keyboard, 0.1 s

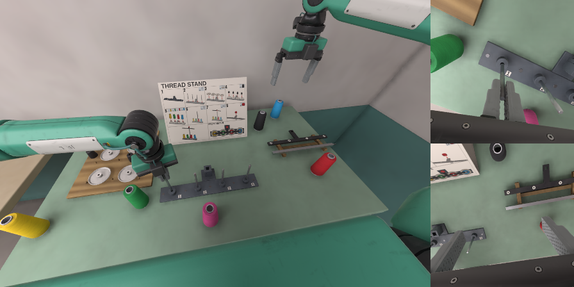R 261 222 501, 0 100 0, 99 0 16, 110. L -169 429 240, 0 100 0, 91 0 42, 7. Base. Camera 1324, 0 74 67, 100 0 0

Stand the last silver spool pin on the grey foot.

L> f4 x7
